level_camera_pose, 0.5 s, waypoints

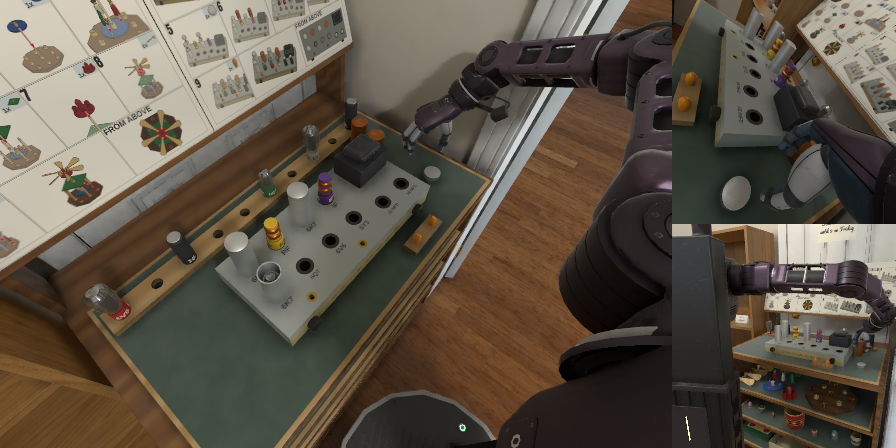R 191 524 556, -1 100 -1, -99 -1 -12, 51, tips 13 8 104, 20 71 105, 5 71 105, -8 34 55, -18 33 50. Base. Camera 614, -1 83 56, 100 1 0
R548631389499600499401499488051t500500500i500500500m500500500r500500500l500500500 B500500500

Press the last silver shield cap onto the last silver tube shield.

R555640386499600499401499483051
